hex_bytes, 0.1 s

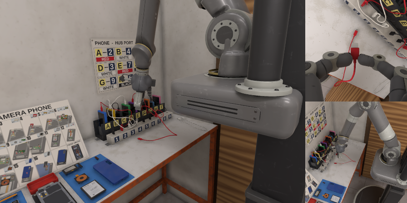R -76 273 898, -13 96 26, 16 -24 96, 9, tips 0 -19 158, 30 126 155, 0 13 160, -30 120 161. Base. Camera 1267, -1 27 96, 100 4 0

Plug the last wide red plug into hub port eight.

81482277B81580B729FFF800800800800800800800800800800800800800800800
